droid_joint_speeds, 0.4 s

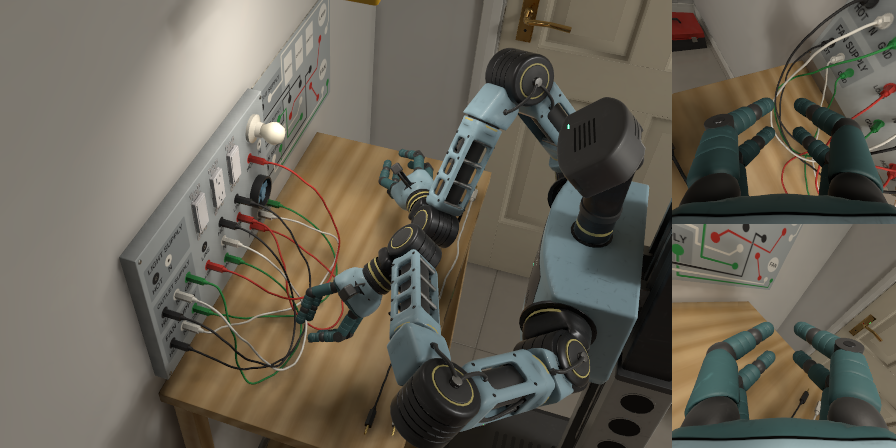R joints 147 -5 -131 118 -85 107 26, 430 -174 161, 52 -84 -17, -67 -53 53, 20, tips 19 -18 131, 19 18 131, -19 18 131, -19 -18 131. L joints 133 52 -114 135 -112 100 52, 461 252 140, 64 45 -62, 76 -50 41, 20, tips 19 18 131, 19 -18 131, -19 -18 131, -19 18 131. Torso joints 566. Base. Camera 171 964 1169, 23 -66 -71, -94 -34 0

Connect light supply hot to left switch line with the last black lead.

[-0.03, 0.23, -0.13, 0.20, 0.29, -0.08, 0.76, 0.82, 0.000, 0.000, 0.000, 0.000, 0.000, 0.000, 0.000, 0.000, 0.000, 0.000, 0.000, 0.000, 0.13, -0.33, -0.24, -0.03, 0.52, 0.25, 0.44, 0.82, 0.000, 0.000, 0.000, 0.000, 0.000, 0.000, 0.000, 0.000, 0.000, 0.000, 0.000, 0.000, 0.001, 0.000, 0.000, 0.000]
